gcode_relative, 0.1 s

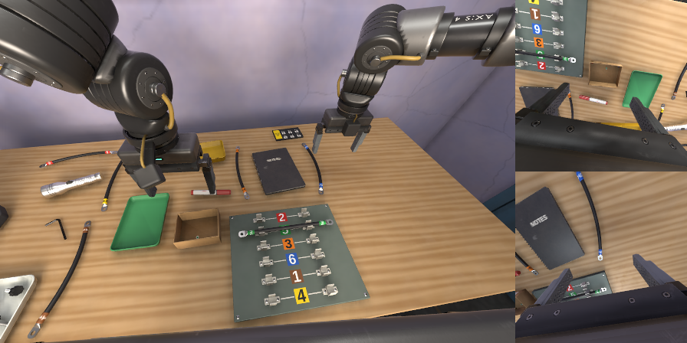R 544 -261 1014, 0 0 -100, 0 -100 0, 110. L 363 136 1084, 0 0 -100, 0 100 0, 110. Base. Camera 129 -4 1390, 66 -4 -75, -6 -100 0

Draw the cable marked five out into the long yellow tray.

T2 G91 G1 X-0.9 Y-12.9 Z-3.4 A0.0 B0.0 C4.5 S70.0
